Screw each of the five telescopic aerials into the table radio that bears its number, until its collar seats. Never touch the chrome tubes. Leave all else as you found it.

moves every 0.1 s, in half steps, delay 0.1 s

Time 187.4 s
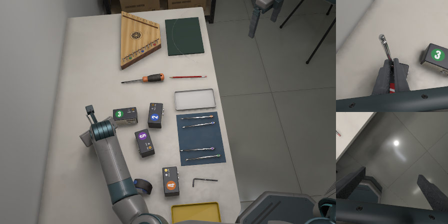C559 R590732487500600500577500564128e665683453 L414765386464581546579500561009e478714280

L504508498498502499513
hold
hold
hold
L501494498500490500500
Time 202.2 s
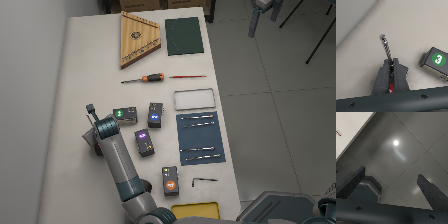C559 R590732486500600500577500564128e666683453 L414766387462582544575499566010e482728285

hold
hold
hold
L504506498498500499513
hold
L502504497
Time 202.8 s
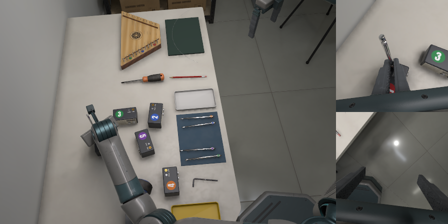C559 R589732487500600500577500564128e666683453 L414766387463582544577500564018e482728285

hold
L502494497500484500500e507510519
L502492497500450500500
L501492498500416500500
L501490498500394500500
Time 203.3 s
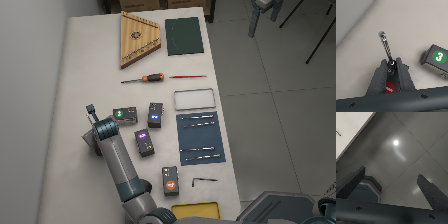C559 R589732486500600500577500564128e666683453 L414767386460582540571500571023e483730287

L499490497501384503500
L501492496499380502500
L501492496499384502500
L503492495498398503500
L506494494498414503500
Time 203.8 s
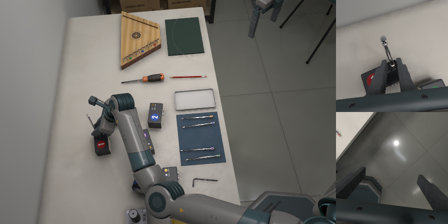C559 R589732487500600500577500564128e666683453 L414766386444583501501499600023e489727310

L507494493498438503500
hold
L506496494499484502500
L503496495499494502477
hold
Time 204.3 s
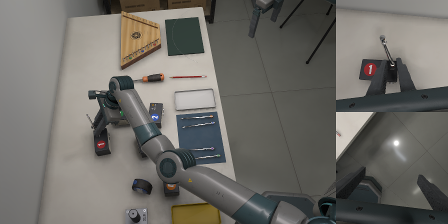C559 R590732487500600500577500564128e666683453 L414766385448582478461500592023e497718329

hold
hold
hold
L501500498502512501500
L501504498500532500500
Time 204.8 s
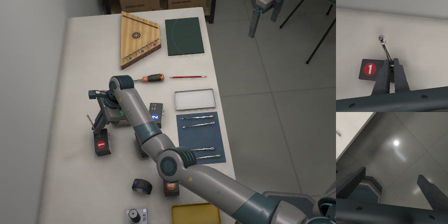C559 R590732487500600500577500564128e666683453 L414766386447582477460500592010e498718330

L501506498500554500500
L502506497501570498500
L502506497501582498500
L502506497498590499500
L501506498498596499500
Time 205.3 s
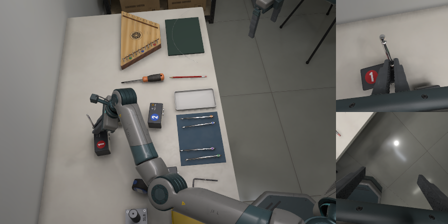C559 R590732487500600500577500564128e666683453 L414766386443582502502499600010e490727312

L503506499498602499500
L504506498498602499500
L504506498497600501500
L504506498499580502500
L504506498499548502500
